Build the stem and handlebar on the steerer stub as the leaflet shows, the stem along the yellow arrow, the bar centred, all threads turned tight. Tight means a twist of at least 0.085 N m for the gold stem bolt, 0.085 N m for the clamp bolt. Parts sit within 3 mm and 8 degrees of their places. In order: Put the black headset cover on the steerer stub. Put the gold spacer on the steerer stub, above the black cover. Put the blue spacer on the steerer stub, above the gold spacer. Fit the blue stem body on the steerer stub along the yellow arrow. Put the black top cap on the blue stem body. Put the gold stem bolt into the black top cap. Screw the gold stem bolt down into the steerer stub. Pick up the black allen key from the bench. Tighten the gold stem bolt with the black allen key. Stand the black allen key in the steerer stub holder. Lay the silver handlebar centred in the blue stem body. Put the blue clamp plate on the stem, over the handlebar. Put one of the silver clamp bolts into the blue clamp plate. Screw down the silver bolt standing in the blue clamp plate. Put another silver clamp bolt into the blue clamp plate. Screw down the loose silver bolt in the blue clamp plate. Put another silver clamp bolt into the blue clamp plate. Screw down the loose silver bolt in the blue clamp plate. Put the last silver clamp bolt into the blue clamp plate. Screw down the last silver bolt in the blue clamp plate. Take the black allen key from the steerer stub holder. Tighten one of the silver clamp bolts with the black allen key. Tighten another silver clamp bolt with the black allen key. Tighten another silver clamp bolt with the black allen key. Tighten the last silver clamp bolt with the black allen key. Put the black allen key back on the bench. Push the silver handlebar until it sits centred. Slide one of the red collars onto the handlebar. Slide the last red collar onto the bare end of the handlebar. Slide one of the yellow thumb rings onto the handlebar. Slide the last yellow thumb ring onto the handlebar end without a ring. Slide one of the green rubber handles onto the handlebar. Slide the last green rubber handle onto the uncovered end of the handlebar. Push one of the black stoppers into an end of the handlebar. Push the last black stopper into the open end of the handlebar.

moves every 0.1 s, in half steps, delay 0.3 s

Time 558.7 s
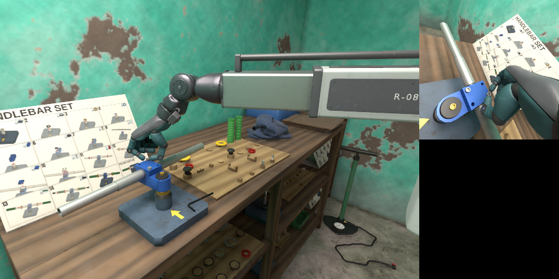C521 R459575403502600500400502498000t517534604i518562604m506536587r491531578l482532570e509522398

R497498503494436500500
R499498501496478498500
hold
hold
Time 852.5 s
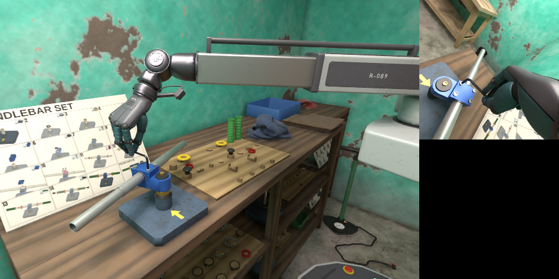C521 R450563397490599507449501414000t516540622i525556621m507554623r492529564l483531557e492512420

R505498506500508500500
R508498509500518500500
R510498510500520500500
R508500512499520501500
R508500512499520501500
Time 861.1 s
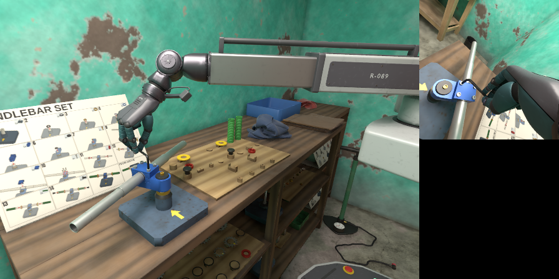C521 R453563400492599509430501429000t516540622i525556621m506554622r492529564l483531557e499512418

R501502501501500499500
R501502501
hold
R500500503
R500502503
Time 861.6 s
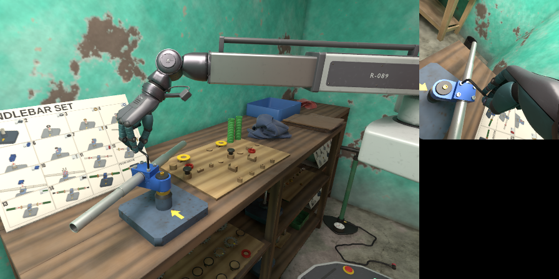C521 R453563400492599510430502429000t516540622i525556621m506554622r492529564l483531557e499512418

R499502501500496500500
R499502501i498493498m499492496
R501502504500502500500
R505500506500510500500
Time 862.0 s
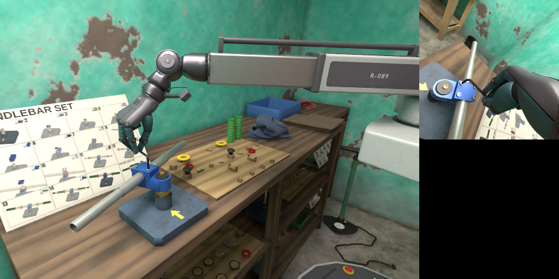C521 R453564400492599510430502429000t516540622i525556621m506554622r492529564l483531557e499512418

R503500503500506500500
R499502501500496500500
hold
hold
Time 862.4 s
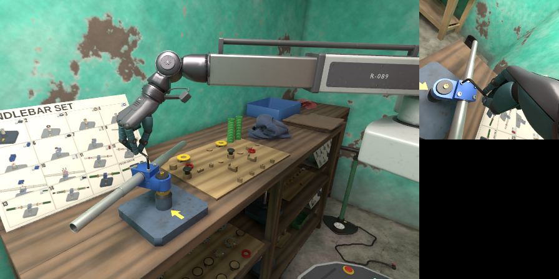C521 R453564400493599510428502431000t515540622i524555621m506554622r492529564l483531557e500513417

hold
R504498504500506500500
R504498507500512500500
R504500507500512500500
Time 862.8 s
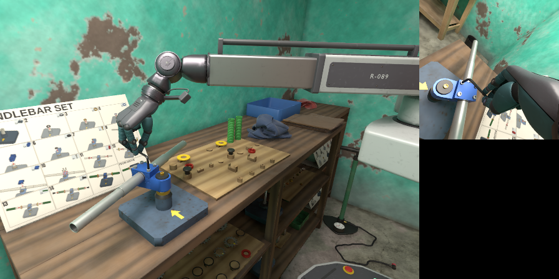C521 R453565400493599510430502429000t515540622i524555621m506554622r492529564l483531557e499513417

R503500506500508500500
R499500501500496500500
R494498497500484500500
R494500497500480500500
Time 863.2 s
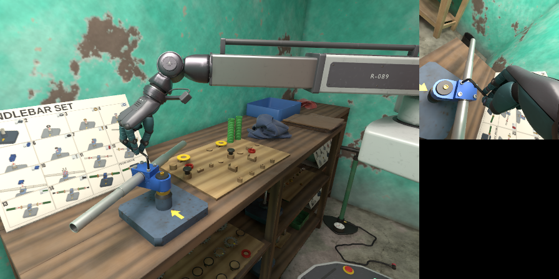C521 R454565400494599511425502434000t515540622i524555621m506554622r492529564l483531557e501513417

R496500498500484500500t500516494m500493497
R500500503500496500500
R504498504499508501500
R504498504499508501500
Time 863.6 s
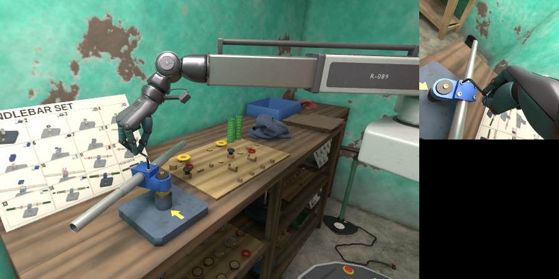C521 R452565399492599510432502427000t515540622i524555621m506554622r492529564l483531557e498513418

R501498504500504500500
hold
hold
R497498500500492500500
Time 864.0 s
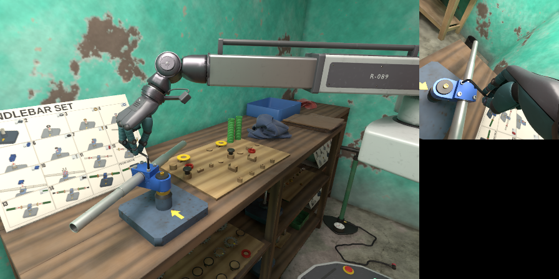C521 R453565400492599510430502429000t515540622i524555621m506554623r492529564l483531557e499513417

R494498497500484500500
R494498497500484500500
R496498498499488499500
R497498500499490499500
